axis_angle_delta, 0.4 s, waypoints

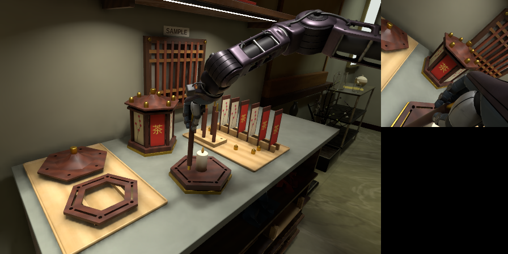R 609 4 212, 3 -2 -100, 86 -51 3, 7, tips 13 29 104, 20 47 105, 5 51 105, -9 35 47, -18 35 43. Base. Camera 321 520 446, 46 -81 -37, -86 -51 6

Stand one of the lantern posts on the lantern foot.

position: -0.8 0.8 -2.7; rotation: 0.70 0.64 0.32 0.1; gripper: 0.0; thumb: 0.2 1.3 -0.4; index: -0.1 -0.5 -0.2; middle: -0.1 -0.8 -0.4; ring: 0.0 0.0 0.0; little: 0.0 0.0 0.0
